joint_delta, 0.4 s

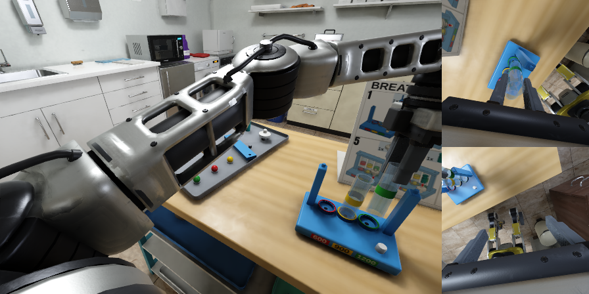R joints 155 35 -119 91 -40 103 -132, 360 -181 336, 0 0 -100, 1 -100 0, 110. L joints 106 3 -97 44 -65 103 -17, 526 32 156, -18 -5 -98, -85 -49 18, 29. Torso joints 285. Base. Head 46 32. Camera 103 64 380, 60 61 -53, 71 -70 0

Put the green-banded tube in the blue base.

L494503498507498495503488 B500500500
